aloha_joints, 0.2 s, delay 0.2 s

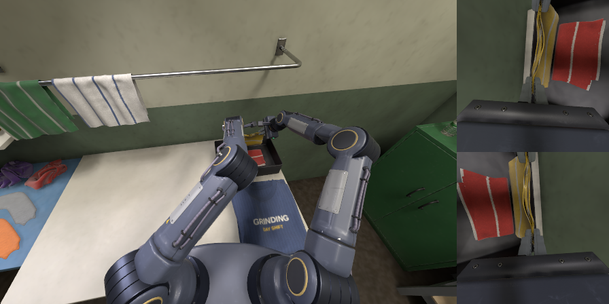R joints 14 57 20 62 -22 34 -102, 731 -187 993, 50 32 -80, 81 14 57, 4. L joints -49 81 -62 60 57 35 -90, 709 -54 996, 58 -13 -80, -81 -13 -57, 4. Torso joints 593. Base. Head 0 49. Camera 53 -2 1604, 66 0 -75, 0 -100 0
[-0.847, 1.413, -1.087, 1.042, 0.997, 0.615, -1.569, 0.04, 0.248, 0.998, 0.357, 1.074, -0.384, 0.592, -1.772, 0.04, 0.593, 0.000, 0.000, 0.000, -0.001, 0.851]

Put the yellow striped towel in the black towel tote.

[-0.786, 1.486, -1.028, 0.994, 1.007, 0.548, -1.570, 0.04, 0.264, 1.097, 0.348, 1.026, -0.396, 0.547, -1.795, 0.04, 0.593, 0.000, 0.000, 0.000, 0.001, 0.851]
